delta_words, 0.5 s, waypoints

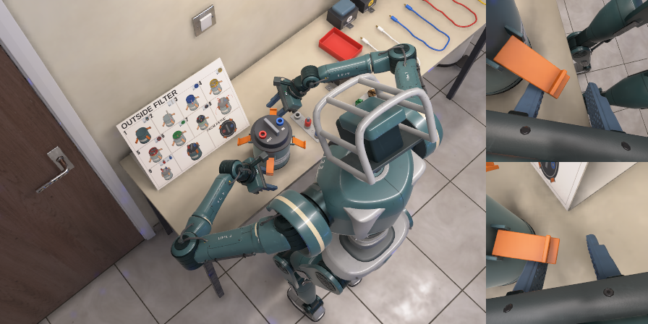R 32 1582 972, -62 77 -16, -25 1 97, 50. L 20 1589 701, 60 79 16, 26 0 -97, 50. Base. Camera 1655, -4 90 44, 100 5 0

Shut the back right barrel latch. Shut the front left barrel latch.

R left 1 up 61 near 13 close 1 L right 3 up 63 away 14 tipaway 0 close 1 B500500500
